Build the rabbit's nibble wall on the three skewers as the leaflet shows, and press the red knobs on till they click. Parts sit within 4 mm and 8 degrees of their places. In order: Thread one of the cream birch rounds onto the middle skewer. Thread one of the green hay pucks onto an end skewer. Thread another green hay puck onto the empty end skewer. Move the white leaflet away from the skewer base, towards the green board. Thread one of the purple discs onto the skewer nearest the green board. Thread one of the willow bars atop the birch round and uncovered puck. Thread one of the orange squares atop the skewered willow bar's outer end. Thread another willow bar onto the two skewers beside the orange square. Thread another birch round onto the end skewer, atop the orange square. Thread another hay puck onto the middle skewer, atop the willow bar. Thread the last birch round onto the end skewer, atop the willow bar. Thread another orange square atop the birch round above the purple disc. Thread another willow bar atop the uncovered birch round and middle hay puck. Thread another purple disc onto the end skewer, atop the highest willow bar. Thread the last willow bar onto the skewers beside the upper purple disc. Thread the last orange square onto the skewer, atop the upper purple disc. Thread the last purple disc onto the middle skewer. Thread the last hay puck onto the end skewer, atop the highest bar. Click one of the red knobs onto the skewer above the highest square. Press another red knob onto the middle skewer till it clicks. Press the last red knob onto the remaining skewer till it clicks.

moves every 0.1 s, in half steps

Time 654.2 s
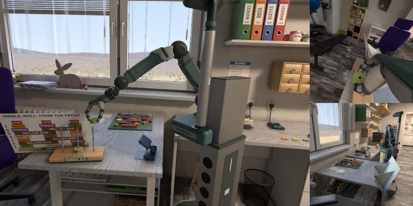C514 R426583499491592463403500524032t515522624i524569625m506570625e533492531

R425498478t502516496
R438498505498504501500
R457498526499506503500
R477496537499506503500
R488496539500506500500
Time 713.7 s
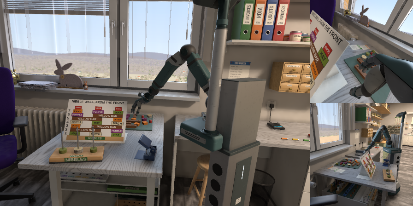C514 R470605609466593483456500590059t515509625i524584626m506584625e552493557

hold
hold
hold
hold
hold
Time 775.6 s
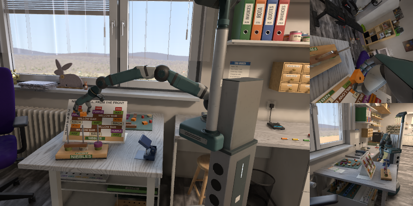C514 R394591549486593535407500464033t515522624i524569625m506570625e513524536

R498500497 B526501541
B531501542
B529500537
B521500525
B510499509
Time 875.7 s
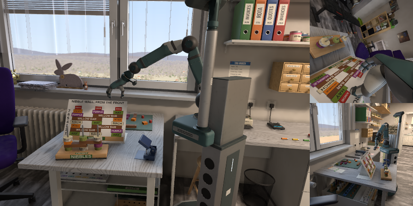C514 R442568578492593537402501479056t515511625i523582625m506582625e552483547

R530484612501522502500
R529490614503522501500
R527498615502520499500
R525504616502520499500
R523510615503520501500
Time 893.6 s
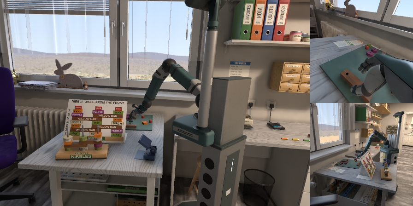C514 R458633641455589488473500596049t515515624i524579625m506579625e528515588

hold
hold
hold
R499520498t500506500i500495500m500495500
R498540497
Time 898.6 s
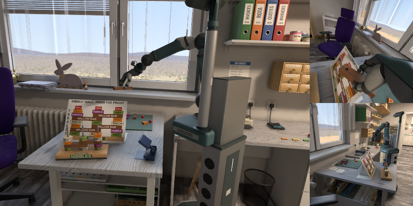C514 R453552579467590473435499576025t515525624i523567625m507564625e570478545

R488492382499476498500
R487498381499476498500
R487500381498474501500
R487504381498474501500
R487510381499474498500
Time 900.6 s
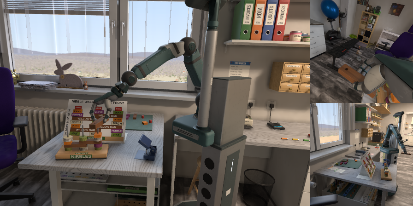C514 R442575465497591458400500507025t515525624i524567625m507564625e545487524

R495550392498484501500
R494554395500486500500
R496556401500486500500
R498556422498490501500
R499552445498492501500
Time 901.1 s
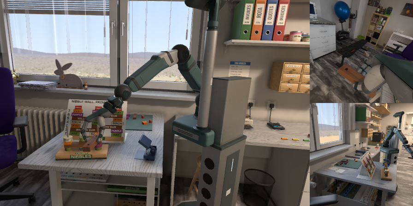C514 R441588442503590458400501495025t515525624i524567625m507564625e534497511

R501532470
R499512488
hold
hold
hold
B499500497
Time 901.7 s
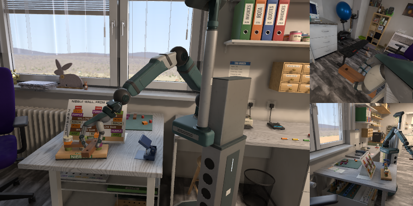C514 R441591440503590457400500494025t515525624i524567625m507564625e532500509

B496500491
B492500484
B489500478
R501500502 B486500471
B483501465
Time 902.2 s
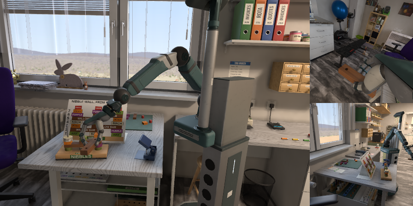C514 R439591445500590457400500500025t515525624i524567625m507564625e533500509

B480501459
B478501454
B475501449
B472502443
B469502438
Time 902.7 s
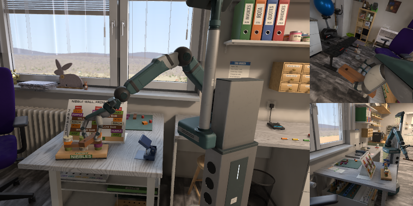C514 R433591463493590458401500517025t515525624i524567625m507564625e538500509

R499500503 B468502434
R499500503 B466502431
B464503426
B461503422
B460503420
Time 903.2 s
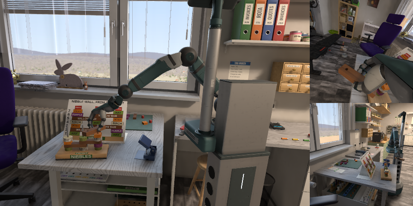C514 R431591490482590461409500542025t515525624i524567625m507564625e544500508

B459503419
Rt502516496m499490496 B458503415
B457504413
B457504412
B456504412
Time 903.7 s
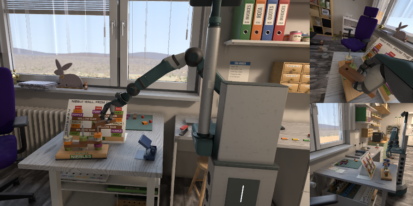C514 R438591522471590468426500568025t516525624i524568625m506564625e551500504

B456504413
B456504412
R501498502 B457504413
B457504414
B458504415
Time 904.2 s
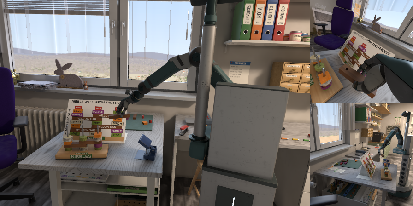C514 R453591548463590478449500586025t516525624i524568625m506564625e556500498

R500500500 B458504417
B460504420
B462503423
B463503426
B464503429
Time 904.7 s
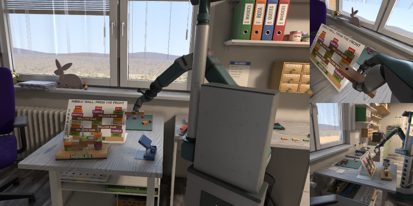C514 R475591569459590490476500597025t516525624i524568625m506564625e559500491

B467503433
R500500500 B469503438
B472502444
B474502450
B477502454
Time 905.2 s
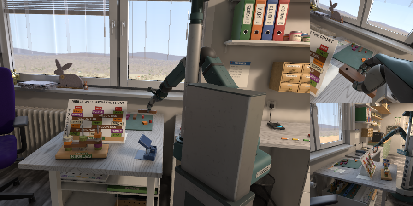C514 R498591581457590500501500600025t516525624i524568625m506564625e560500486

B479502459
R499500498 B483502466
B485501471
B489501477
B492501483
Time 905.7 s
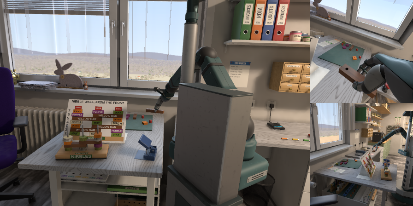C514 R510591585458590505513500599025t516525624i524568625m506564625e560500482

R500498500 B495501488
hold
hold
R500500500
hold
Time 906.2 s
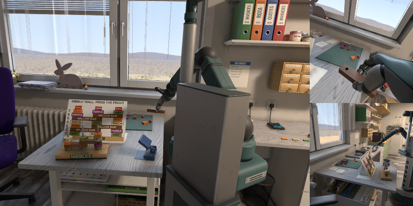C514 R511591585458590506515500599025t516525624i524568625m506564625e560500482

hold
hold
hold
hold
Rt500516496
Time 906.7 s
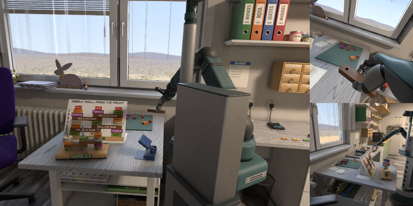C514 R512591585458590506515500599025t516525624i524568625m506564625e560500482

hold
hold
B497500502
B489500509
B475500521
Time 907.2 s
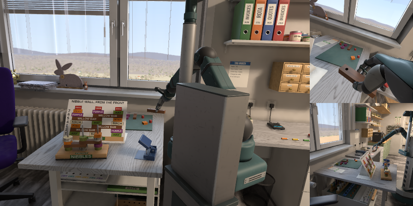C514 R510591584457590506515500599025t515525624i524568625m506564625e559500481

B461499536
R492498496 B450497550
B442496557
B437495558
B435495557
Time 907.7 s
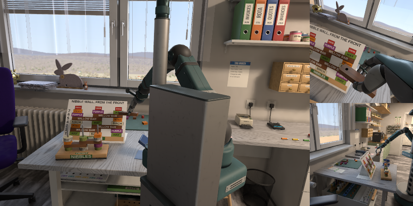C514 R460591559457590499500500600025t515525624i524568625m506564625e528500466

B437495554
B442495548
B451496540
R503500501 B462497529
R504500502 B476497517
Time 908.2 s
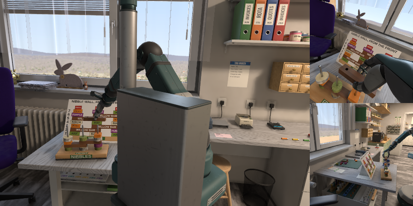C514 R419591529458590493485500599025t515525624i524567625m506564625e497500446

R505500504
hold
hold
hold
hold
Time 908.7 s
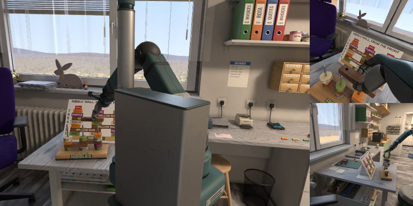C514 R418591528458590493485500599025t515525624i524567625m506564625e495500444

hold
R500498500 B500500500
R486490497500498500500
R471484496500496500500
R448488494500492500500
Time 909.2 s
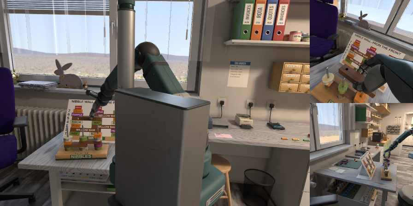C514 R414589527458590492483500599025t515525624i524567625m506564625e494500444

R428496493500490500500
R418504493501490502500
R420510489501490502500
R434516489501492502500
R453518491501494502500
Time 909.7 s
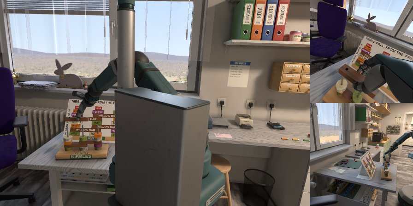C514 R395591525459590489475500597025t515525624i524567625m506564625e485509446

R472516495
R486512497
R496508498500500500500
hold
R500500500
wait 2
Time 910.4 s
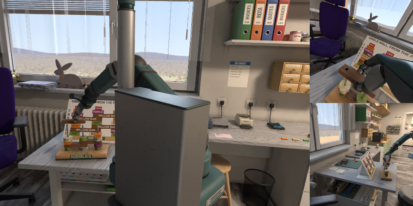C514 R392594525458590489473500596025t515525624i524567625m506564625e482512447

hold
R503504501505500504500
R506510501509500506500
R506512501506500506500
R503512501
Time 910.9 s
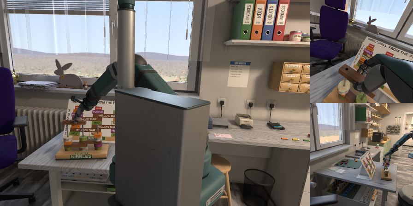C514 R393596525456589492473495596025t515525624i524567625m506564625e483512447

R502514499
R502514499
R500514500
R500514500
hold
